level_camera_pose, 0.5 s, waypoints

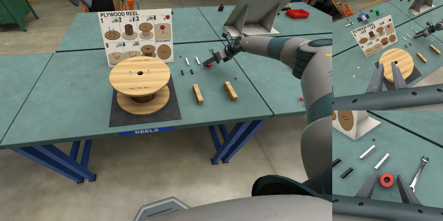R 271 559 827, -38 76 53, 82 0 58, 58. L -211 122 441, 18 76 63, 96 -1 -26, 24. Base. Camera 1449, 0 79 61, 100 0 0
R568640457462576553582500558058 L447530360518576563596499474024 B500500500

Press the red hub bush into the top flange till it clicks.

R568636457462576553581500558031
